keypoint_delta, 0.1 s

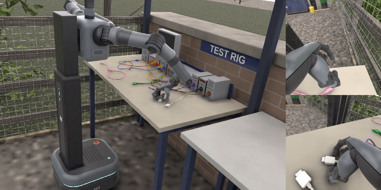R 161 729 1537, -13 88 -45, -92 6 38, 19, tips 17 22 107, 26 71 109, 6 44 75, -13 40 66. L -367 579 2223, -22 88 42, 71 -16 69, 18, tips 17 -22 108, 26 -70 109, 6 -44 75, -13 -40 67. Base. Camera 1568, 3 41 91, 100 -7 0

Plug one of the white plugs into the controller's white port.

R499502500494501503507500497t500505500i500495500m500500500r500500500 L500500500503499503497501497t500500500i501500500m500500500r500500500 B500500500
